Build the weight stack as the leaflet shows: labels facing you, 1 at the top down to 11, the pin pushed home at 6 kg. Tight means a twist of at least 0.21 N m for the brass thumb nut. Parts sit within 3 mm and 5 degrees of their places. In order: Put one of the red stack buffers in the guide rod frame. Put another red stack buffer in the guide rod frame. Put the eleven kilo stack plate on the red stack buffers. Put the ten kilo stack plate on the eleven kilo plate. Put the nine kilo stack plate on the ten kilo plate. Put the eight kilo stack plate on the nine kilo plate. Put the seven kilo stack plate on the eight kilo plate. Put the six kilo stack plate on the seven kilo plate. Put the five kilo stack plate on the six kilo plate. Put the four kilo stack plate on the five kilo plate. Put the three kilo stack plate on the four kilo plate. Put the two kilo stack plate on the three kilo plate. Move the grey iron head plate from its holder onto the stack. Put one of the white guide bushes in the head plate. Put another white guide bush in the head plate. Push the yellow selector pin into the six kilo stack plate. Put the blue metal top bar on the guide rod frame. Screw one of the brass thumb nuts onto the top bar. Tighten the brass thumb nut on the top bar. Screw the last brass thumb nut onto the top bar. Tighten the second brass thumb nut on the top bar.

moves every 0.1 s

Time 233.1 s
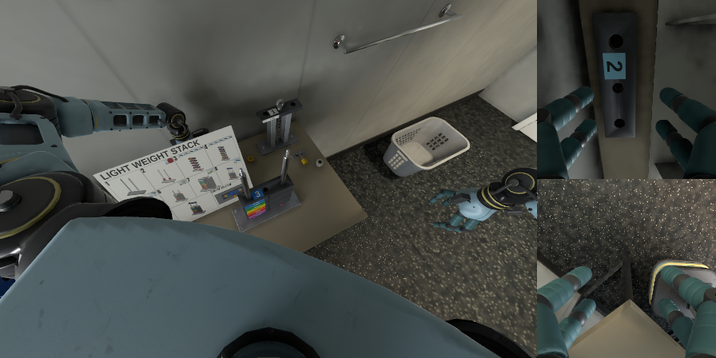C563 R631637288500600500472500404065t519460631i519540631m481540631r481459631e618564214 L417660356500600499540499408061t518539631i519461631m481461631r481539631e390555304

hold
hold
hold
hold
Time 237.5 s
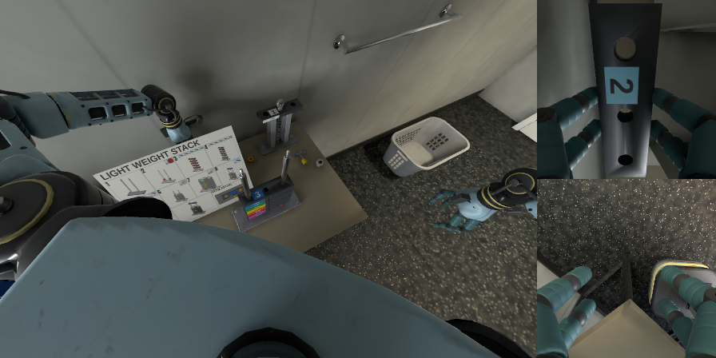C563 R631637287500600500472500404065t519460631i519540631m481540631r481459631e618564214 L418639356500600501545501411043t519528630i519469631m481470631r481529631e384551296

L509425495500494500500
L511426494499493500500
L513426493499493500500
L515427492499492500500
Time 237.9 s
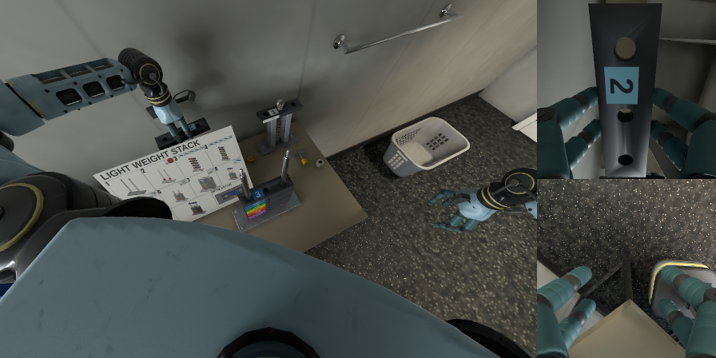C563 R631637287500600500472500404065t519460631i519540631m481540631r481459631e618564214 L421616354500600501552501415043t518528630i519469631m481470631r481529631e380548290

L518427490500491500500
L522429489500490500500
L525430487500488500500
L530432485500487500500
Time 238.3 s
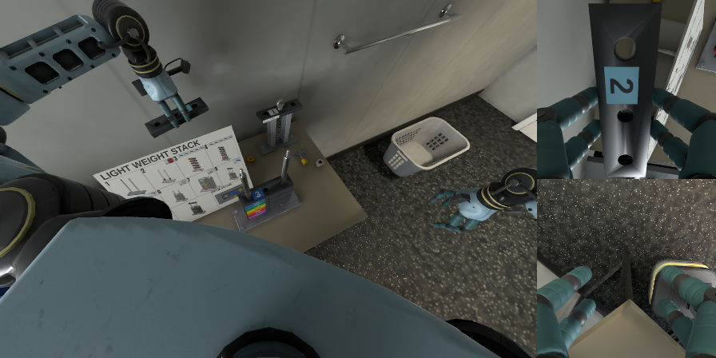C563 R631637288500600500472500404065t519460631i519540631m481540631r481459631e618564214 L428594351500600501562501422043t518528630i519469631m481470631r481529631e380546290

L534435484500485500500
L541441481500482500500e514484520
L546447479499479500500e517482525
L549458477499477500500e519480525
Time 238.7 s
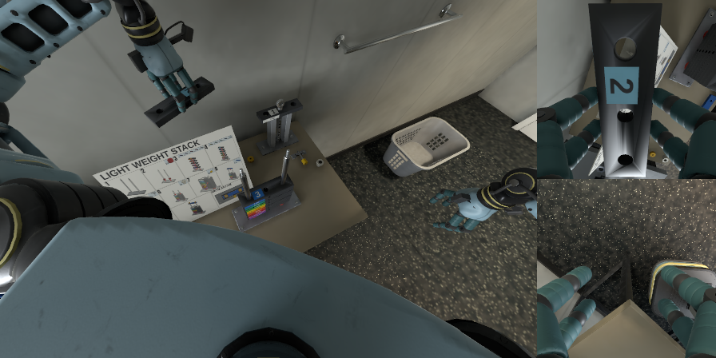C563 R631637287500600500472500404065t519460631i519540631m481540631r481459631e618564214 L441576345500600501577501436043t518528630i519469631m481470631r481529631e384541296

L551469476499476500500e520482525
L551485476500476500500e520484523
L550497476500475500500e522486523
L549509478500475500500e522489522
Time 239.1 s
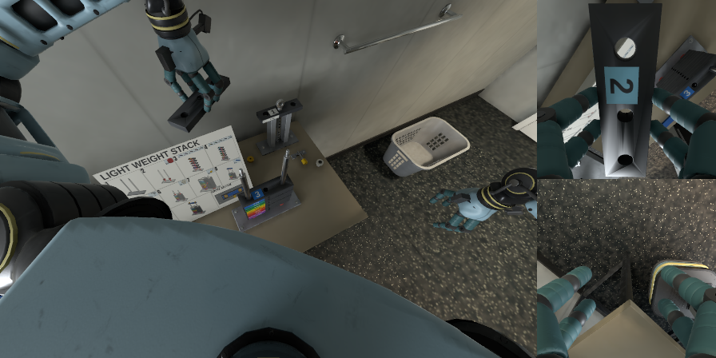C563 R631637288500600500472500404065t519460631i519540631m481540631r481459631e618564214 L457572338499600501591501460043t518528630i519469631m481470631r481529631e390536303

L546516479500476499500
L539519482500480499500
L530518486500484499500
L518512490
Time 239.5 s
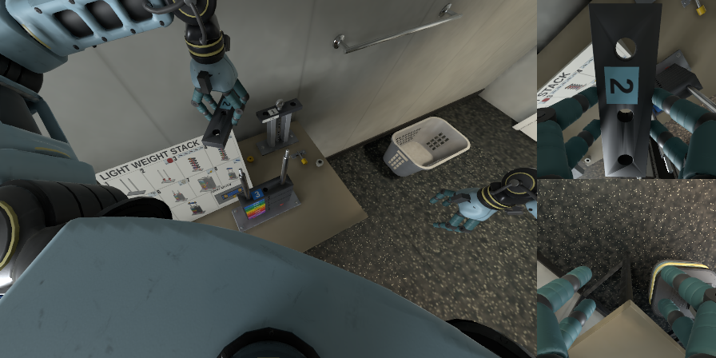C563 R631637287500600500472500404065t519460631i519540631m481540631r481459631e618564214 L469579333499600501598501481043t518528630i519469631m481470631r481529631e396534310

L509504494499495499500
L502499497
L500497498
hold
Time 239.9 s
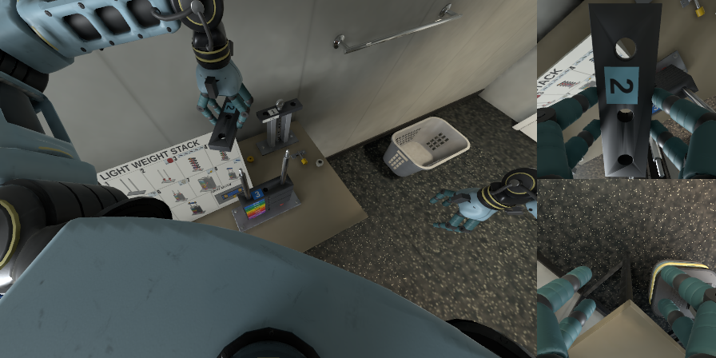C563 R631637287500600500472500404065t519460631i519540631m481540631r481459631e618564214 L471580332500600500599500484043t518528630i519469631m481470631r481529631e398534311

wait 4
L499497498
hold
hold
B500499502
B499498508
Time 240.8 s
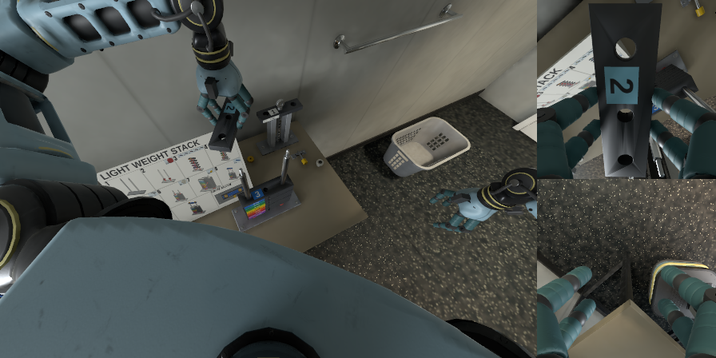C563 R631637287500600500472500404065t519460631i519540631m481540631r481459631e618564214 L471580332500600500599500484043t518528630i519469631m481470631r481529631e398535311

B497496518
B495493528
B494491538
B493489546
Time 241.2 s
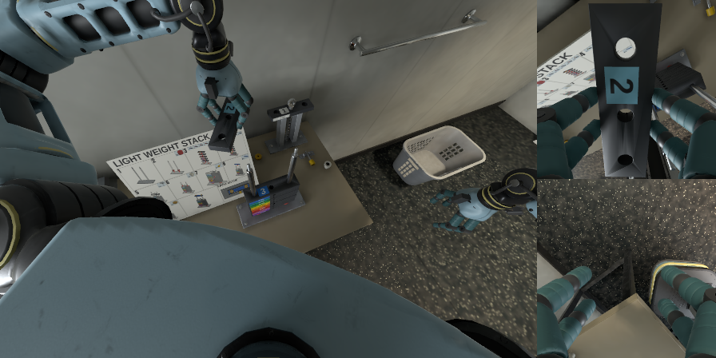C563 R631637287500600500472500404065t519460631i519540631m481540631r481459631e617564212 L471580332500600500599500484043t518528630i519469631m481470631r481529631e399535313

B492487554
B491484561
B491483568
B490482574
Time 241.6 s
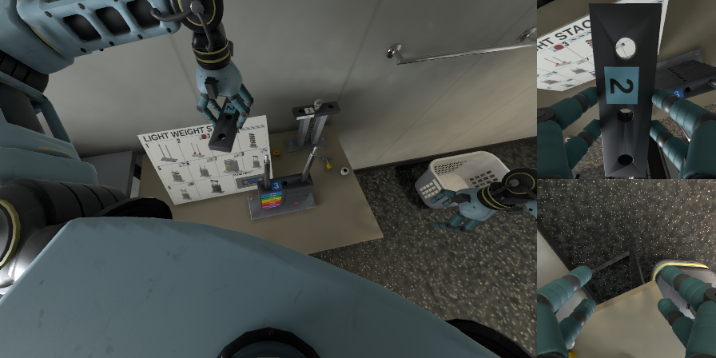C563 R631637287500600500472500404065t519460631i519540631m481540631r481459631e617564211 L471580332500600500599500484043t518528630i519469631m481470631r481529631e400535314

B489481578
B489480581
B489479583
B488479585
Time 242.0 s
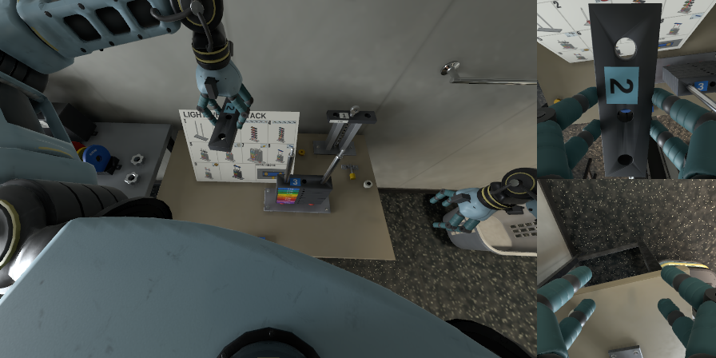C563 R631637287500600500472500404065t519460631i519540631m481540631r481459631e617564211 L471580332500600500599500483043t518528630i519469631m481470631r481529631e400535314

B488479585
B489479583
L500496498 B489479581
B489481577
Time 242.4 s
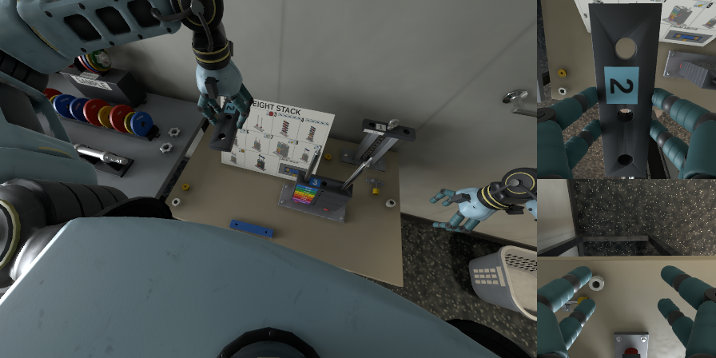C563 R631637287500600500472500404065t519460631i519540631m481540631r481459631e617564211 L471580332500600500599500484043t518528630i519469631m481470631r481529631e400535314

B490482572
B491484566
B491485560
B492487553
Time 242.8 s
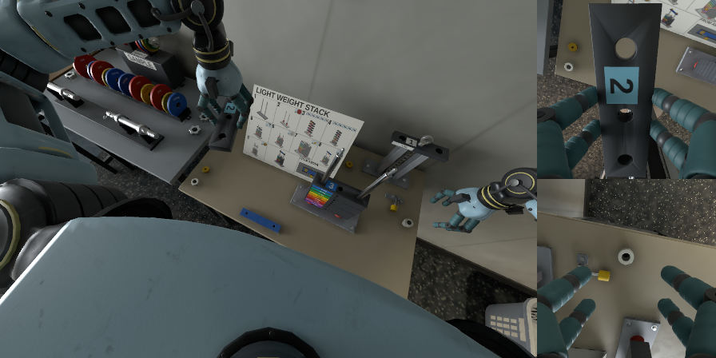C563 R631637288500600500472500404065t519460631i519540631m481540631r481459631e617564212 L471580332500600500599500484043t518528630i519469631m481470631r481529631e399535313

B494489545
B495492536
B496494526
Lt500474491i500544478m500544478 B497496516
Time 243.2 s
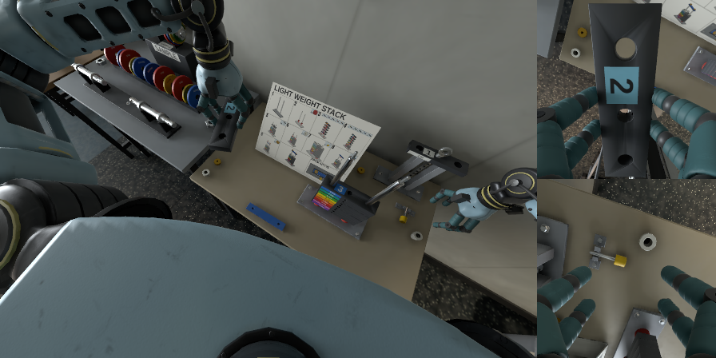C563 R631637288500600500472500404065t519460631i519540631m481540631r481459631e618564214 L471580332500600500599500484043t518528630i519469631m481470631r481529631e398535312

hold
hold
hold
hold
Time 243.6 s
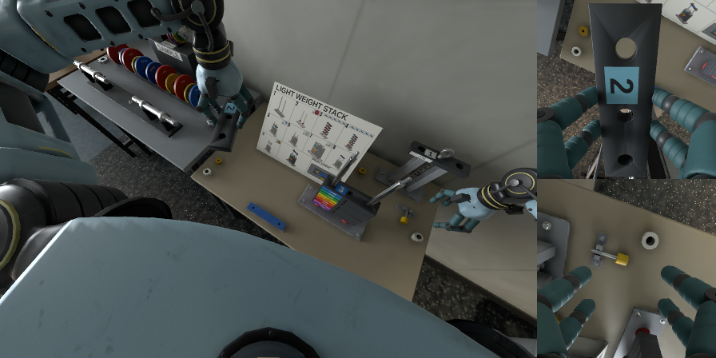C563 R631637287500600500472500404065t519460631i519540631m481540631r481459631e618564214 L471580332500600500599500484043t518529630i519469631m481470631r481529631e398534311

hold
hold
L505503496500496500500
L512511493500492500500
L522525490500487500500
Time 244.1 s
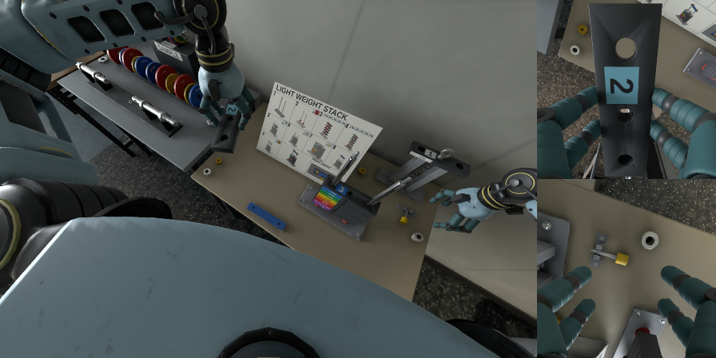C563 R631637287500600500472500404065t519460631i519540631m481540631r481459631e618564214 L472582332500600500599500487043t518529630i519469631m481470631r481529631e399535312

L529536487500482500500
L532546485500479500500
L532552485500478500500
L530556486501478500500
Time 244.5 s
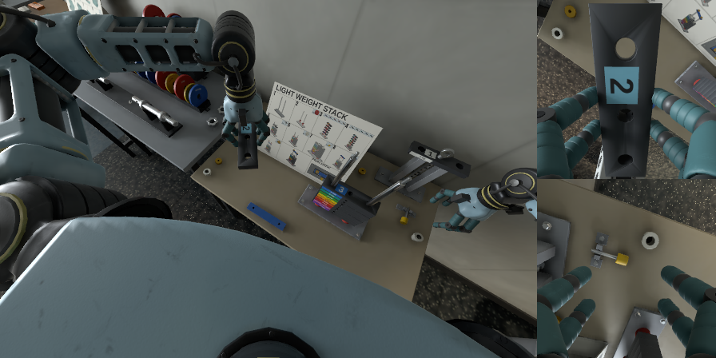C563 R631637287500600500472500404065t519460631i519540631m481540631r481459631e618564214 L482596328499600500600501509043t518529630i519469631m481470631r481529631e407538317

L528558487501478500500e533517518
L526559488501478499500e531521515
L524560488500479499500e532522514
Re500503503 L521561489500479499500e531527511
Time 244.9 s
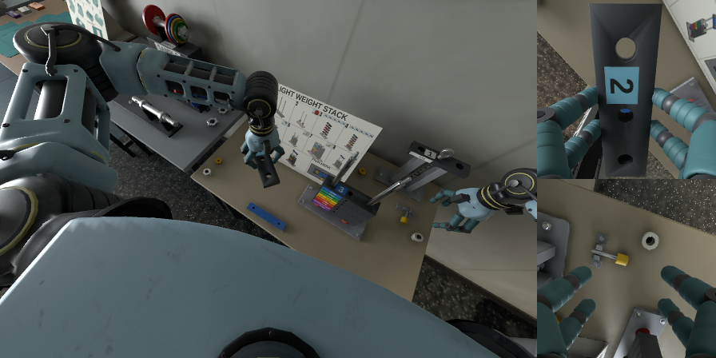C563 R631637287500600500472500404065t519460631i519540631m481540631r481459631e618564214 L491617324499600500594501533043t518529630i519469631m481470631r481529631e417544323

L519560490500480499500e531529508
L517562492501479499500e530533505
L515563492501479500500e529533503
L513563493501478500500e528535500
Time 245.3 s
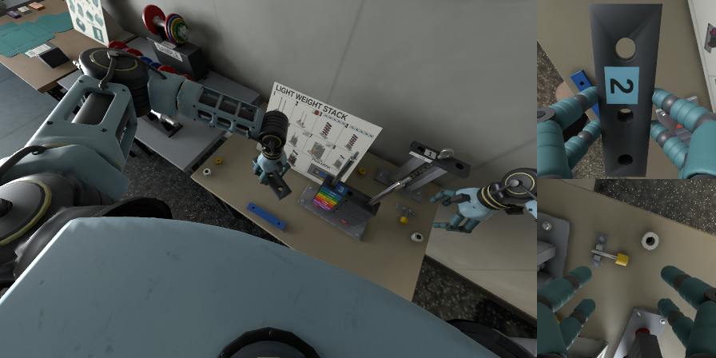C563 R631637287500600500472500404065t519460631i519540631m481540631r481459631e618564214 L498639322499600500584501554043t518529630i519469631m481470631r481529631e427555325

L511562494500478499500e526536497
L508558495500478499500e521536494
L505551496500480499500e518532493
L501539497501484500500e513523494
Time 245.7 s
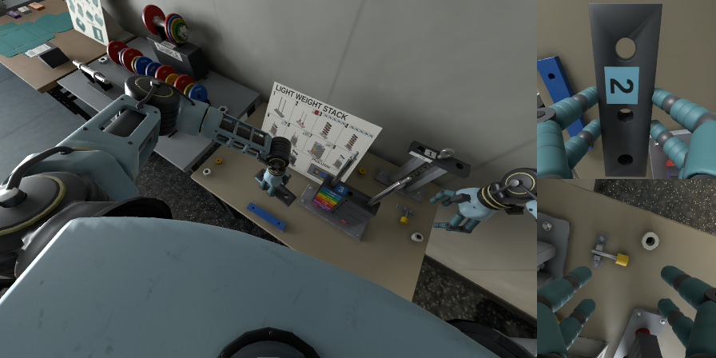C563 R631637287500600500472500404065t519460631i519540631m481540631r481459631e617564214 L501659320499600499568501573043t518529630i519469631m481470631r481529631e435567324

L499528498501489500500
L499520499
L499517499
L499516499
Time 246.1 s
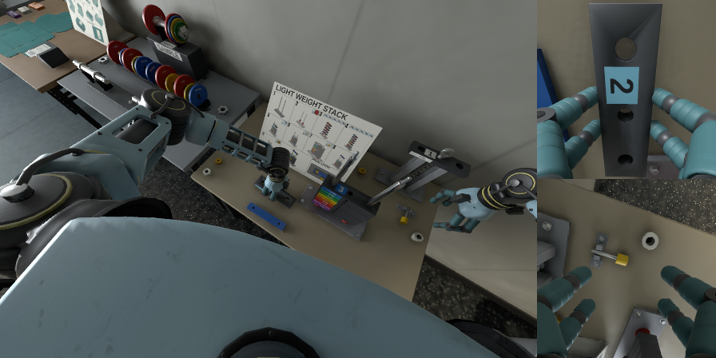C563 R631637287500600500472500404065t519460631i519540631m481540631r481459631e618564214 L501669320498600500561501579043t518529630i519469631m481470631r481529631e438572322

L499514499
L499509499
hold
hold
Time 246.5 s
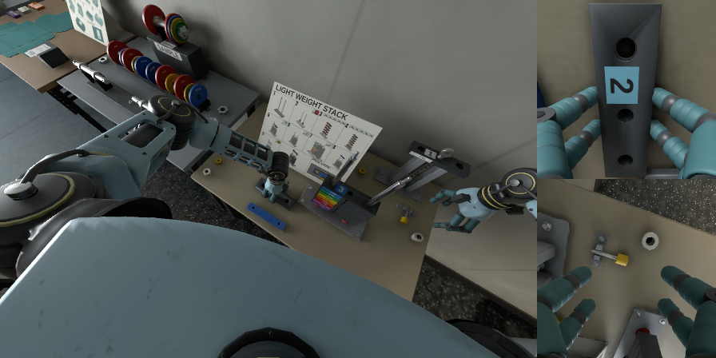C563 R631637287500600500472500404065t519460631i519540631m481540631r481459631e617564214 L501673320499600500561501579043t518529630i519469631m481470631r481529631e439574321

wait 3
L498497500
L498498500
hold
hold
L498500500t500480495i500535486m500535486r500466486
Lt500493499i500513497m500513497r500488497
Lt500501500i500499500m500499500r500501500
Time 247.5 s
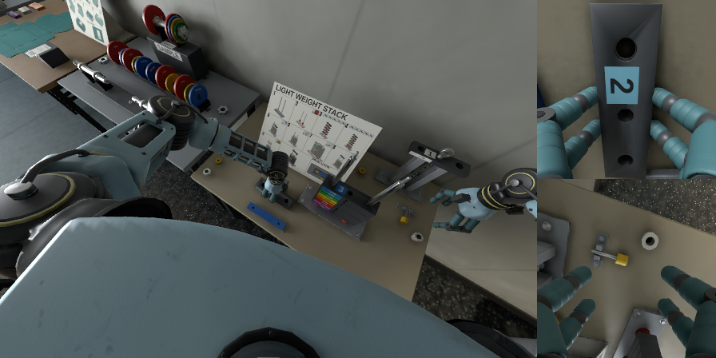C563 R631637288500600500472500404065t519460631i519540631m481540631r481459631e617564214 L501673321499600500561501579044t518529630i519469631m481469631r481529631e439574321

Lt500503500i500497500m500497500r500503500
Lt500503500i500496500m500496500r500503500
hold
L499500499
Lt500502500i500499500r500502500
hold
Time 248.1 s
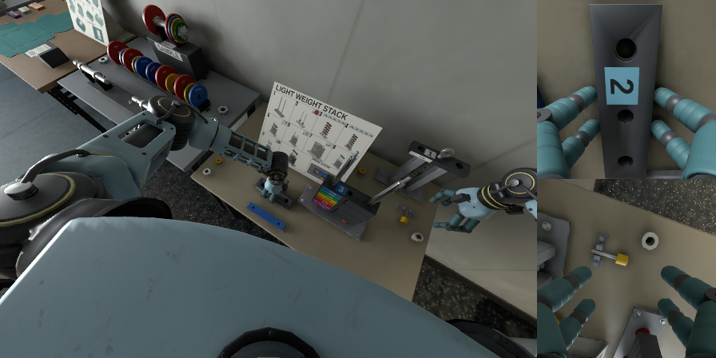C563 R631637288500600500472500404065t519460631i519540631m481540631r481459631e618564214 L501673321498600500561501579052t518533630i519465631m481465631r481533631e439574321

Lr500502500
Lt500501501
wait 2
L499491500t500501500i500499500m500499500r500502500
L499483499
L499475499500500499500
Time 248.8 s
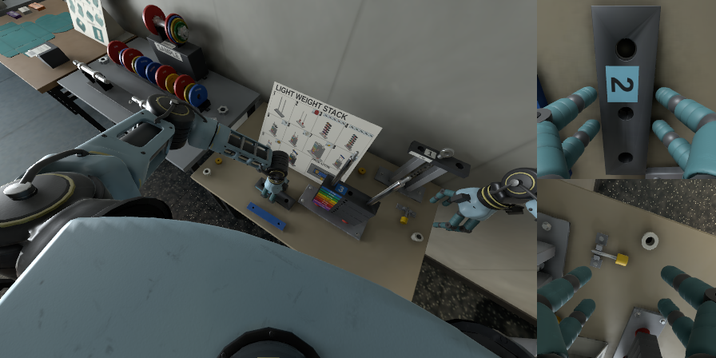C563 R631637288500600500472500404065t519460631i519540631m481540631r481459631e617564214 L501671321498600500561501579055t518535631i519464631m481465631r481535631e438573322

L499474498
L497480494501500497500
L495488489502500496500
L489493488503500496500
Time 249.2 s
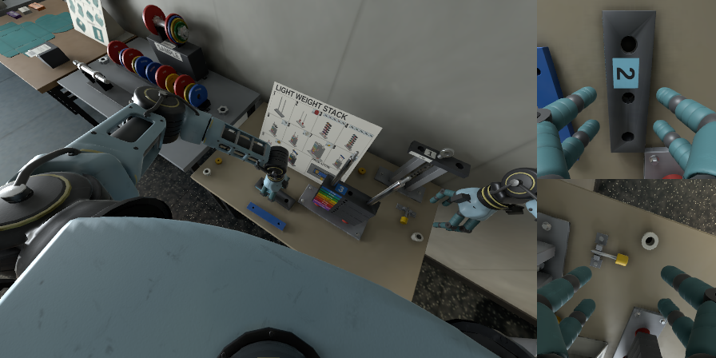C563 R631637288500600500472500404065t519460631i519540631m481540631r481459631e617564214 L501664319501600501561498579055t518536631i519464631m481464631r481536631e434570323

L487494489505500497500
L489496494
hold
L497499498
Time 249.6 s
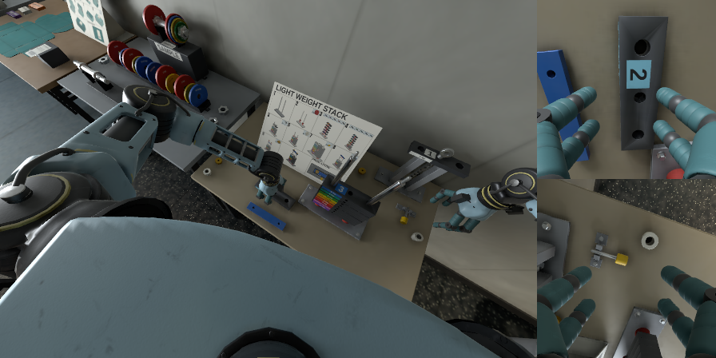C563 R631637288500600500472500404065t519460631i519540631m481540631r481459631e618564214 L498663317504600506561493579055t518536631i519464631m481464631r481536631e430569323

hold
hold
hold
Lt500518500i500512501m500512501r500513500
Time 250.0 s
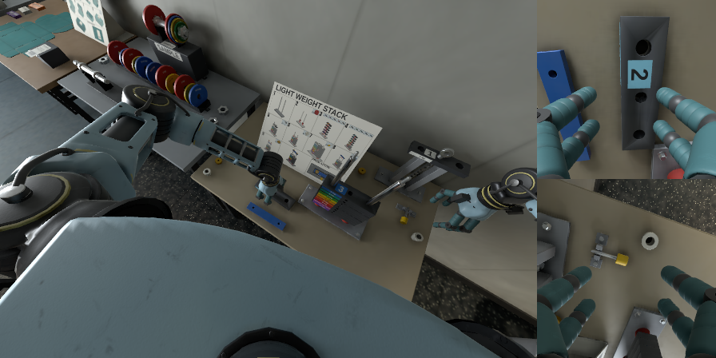C563 R631637288500600500472500404065t519460631i519540631m481540631r481459631e618564214 L497663317504600506561493579055t518536631i519464631m481464631r481536631e430569323

Lt500521500
L499500500t500519500i500512501m500512501r500512500
Li500512499m500512499r500509500
Li500509499m500509499r500507500
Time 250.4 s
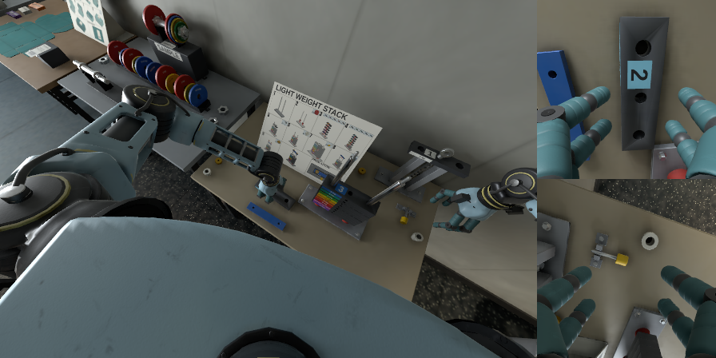C563 R631637288500600500472500404065t519460631i519540631m481540631r481459631e618564214 L497663317504600506561493579062t518557631i519479631m481479632r481550631e430569323

Lr500507500
Li500503500m500503500r500506500
hold
hold
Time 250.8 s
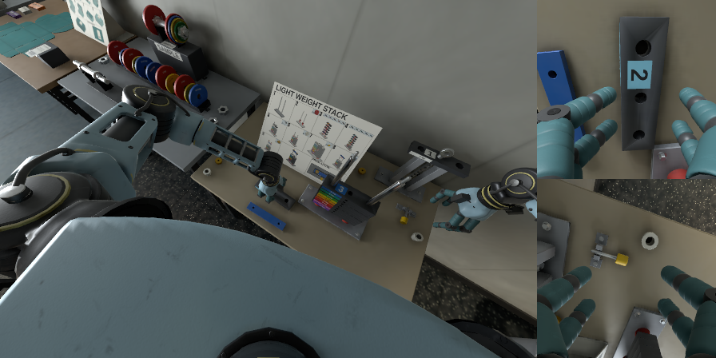C563 R631637288500600500472500404065t519460631i519540631m481540631r481459631e618564214 L497663317504600506561493579058t518558631i519483631m481483631r481556631e430569323

L499507500
L498514500500499499500
L498520500e506508498
L498520500
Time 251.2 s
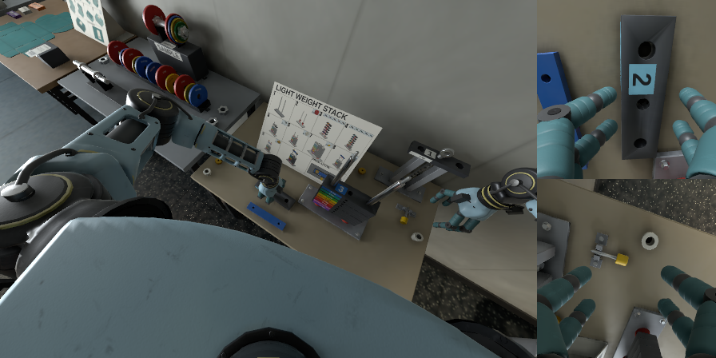C563 R631637288500600500472500404065t519460631i519540631m481540631r481459631e618564214 L497668317504600505560493580058t518558631i519483631m481483631r481557631e431571322

L499519500
L499517499
L499512498
L499506499
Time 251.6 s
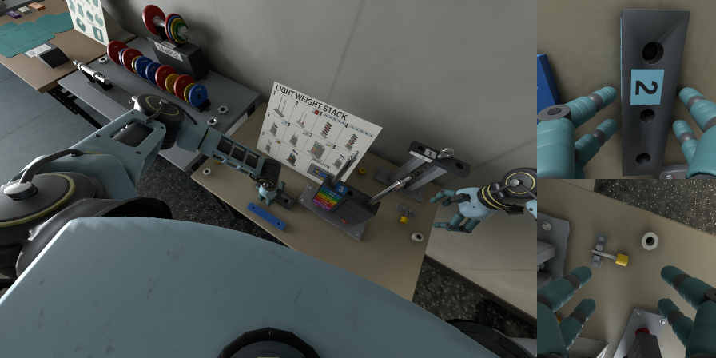C563 R631637288500600500472500404065t519460631i519540631m481540631r481459631e618564214 L497673317504600505560493580058t518558631i519483631m481483631r481557631e433574321

hold
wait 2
Lt500495500i500505500m500505500r500495500
hold
Li500505500m500505500r500495500
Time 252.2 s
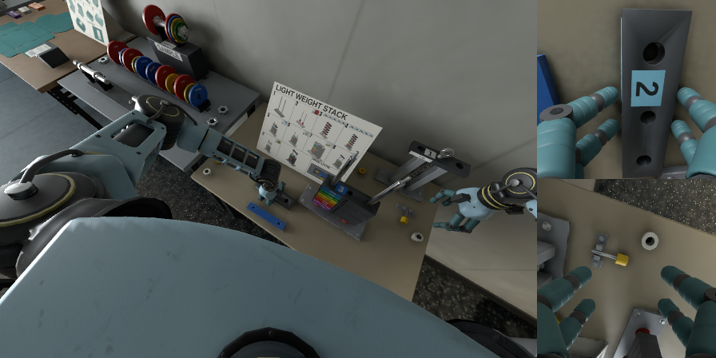C563 R631637288500600500472500404065t519460631i519540631m481540631r481459631e618564214 L497673317504600505560493580052t518554631i519486631m481486631r481554631e433574321

Lt500496500i500505500m500505500r500495500
Lt500495500i500505500m500505500r500499500
Lt501500500i500501500m500501500r500499500
Lt500487501i500518491m500518491r500478501
Lt500473499i500533478m500533478r500457495
Lt500461495i500541465m500542465r500443486
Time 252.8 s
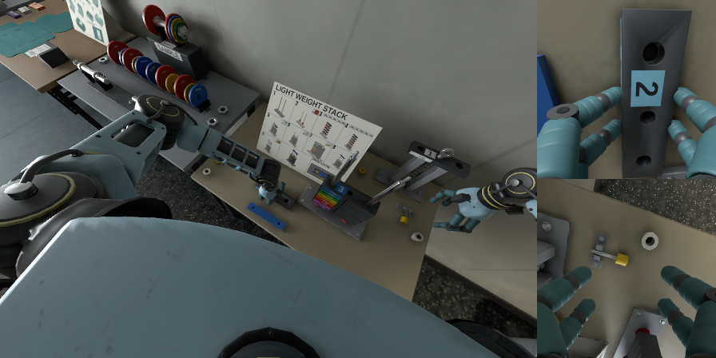C563 R631637288500600500472500404065t519460631i519540631m481540631r481459631e617564214 L497673317504600505560493580043t519550631i519490631m481490631r481550631e433574321

Lt500463495i500540466m500541466r500444486
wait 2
L499489499
L499479499
L500465499
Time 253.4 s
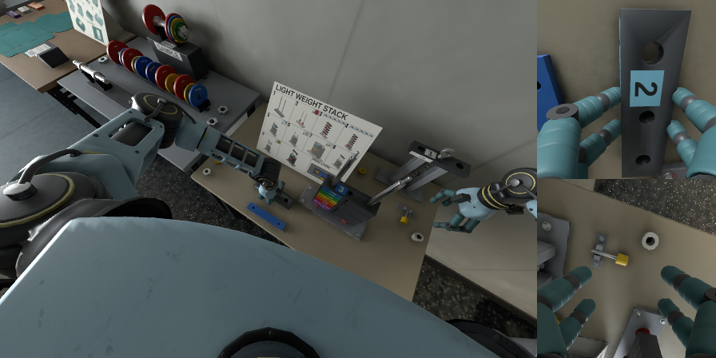C563 R631637287500600500472500404065t519460631i519540631m481540631r481459631e618564214 L497670317504600505560494580043t519549631i519490631m481490631r481549631e432573321

L502455496501500499500
L506442491
L510434486e497471508
L514431481e503471508
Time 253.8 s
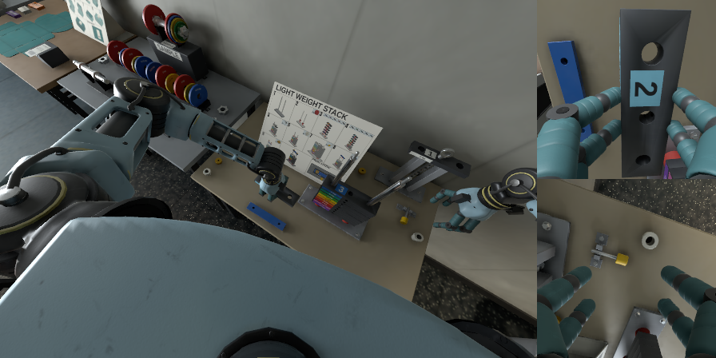C563 R631637287500600500472500404065t519460631i519540631m481540631r481459631e618564214 L499652314505600506560493580043t519549631i519490631m481490631r481549631e429566323

L517432478e509474507
L520434477500500500500e514475507
L522435477e518475507
L524436477e523476506
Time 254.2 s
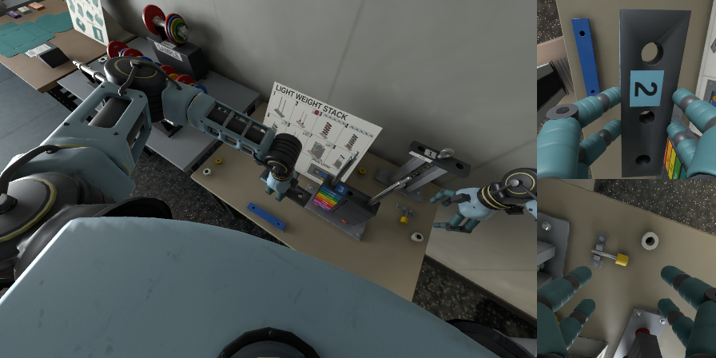C563 R631637287500600500472500404065t519460631i519540631m481540631r481459631e618564214 L506632307504600506559493580043t519549631i519490631m481490631r481549631e432557326

L525436476e526475505
L527437477500499499500e530475503
L529437478e534474501
Re500500502 L531438479e535475499
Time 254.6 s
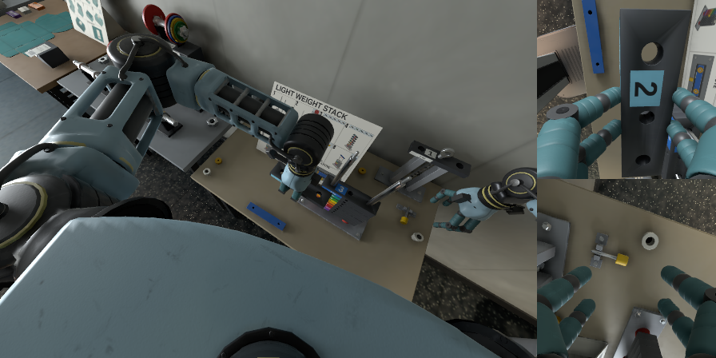C563 R631637287500600500472500404065t519460631i519540631m481540631r481459631e617564214 L515612300504600506559493581043t519549631i519490631m481490631r481549631e441549327

L532439481e536476497
L534440482e538474494
L536441484501499499500e540474491
L540443487e541474488
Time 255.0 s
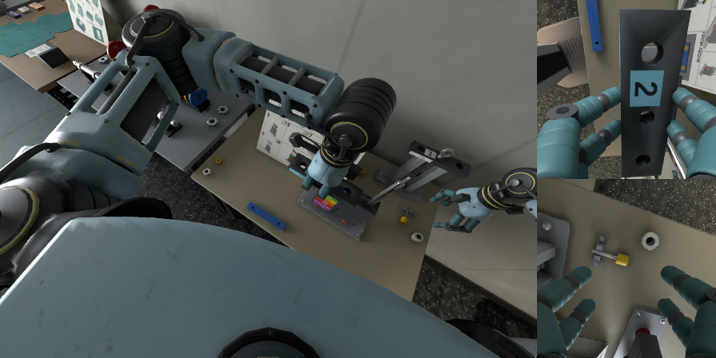C563 R631637288500600500472500404065t519460631i519540631m481540631r481459631e617563214 L527593294504600506558493581043t519549631i519490631m481490631r481549631e454541325

L543445490e541475485
L546449496e542475481
L549454501500499499500e540479479
L548465507e538485478
